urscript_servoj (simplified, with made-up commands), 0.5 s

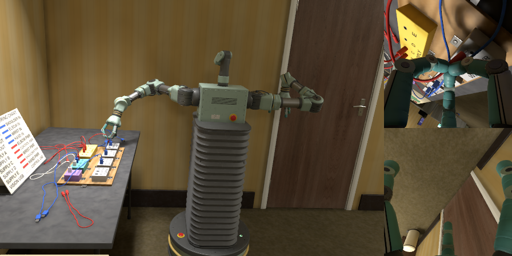R joints 97 101 -68 129 -133 149 150, 232 -474 274, 0 0 -100, 100 0 0, 142, tips 0 -82 147, 71 41 147, -71 41 147. L joints 92 29 110 106 -86 -45 33, 79 685 87, -45 27 -85, 73 -43 -53, 1, tips 0 9 130, 9 -1 134, -7 -2 134. Torso joints 313. Base. Camera -1799 361 719, 96 -10 -27, -9 -99 7
right: servoj([1.6960, 1.7558, -1.1901, 2.2441, -2.3220, 2.5993, 2.6249])
right: rq_move(0)
right: set_thumb([0.000, -0.082, 0.147])
right: set_index([0.071, 0.041, 0.147])
right: set_middle([-0.071, 0.041, 0.147])
left: servoj([1.6092, 0.5039, 1.9181, 1.8498, -1.4977, -0.7912, 0.5828])
left: rq_move(253)
left: set_thumb([0.000, 0.009, 0.130])
left: set_index([0.009, -0.001, 0.134])
left: set_middle([-0.007, -0.002, 0.134])
set_torso([0.313])
set_base([0.000, 0.000, 0.0000])

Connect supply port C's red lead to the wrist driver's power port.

right: servoj([1.6916, 1.7539, -1.1779, 2.2419, -2.3274, 2.6128, 2.6156])
left: servoj([1.6282, 0.4596, 1.9332, 1.9466, -1.4411, -0.7620, 0.5010])
left: rq_move(255)
left: set_thumb([0.000, 0.007, 0.128])
left: set_index([-0.004, 0.003, 0.125])
left: set_middle([0.005, 0.003, 0.125])
set_torso([0.311])
set_base([0.000, 0.000, 0.0002])
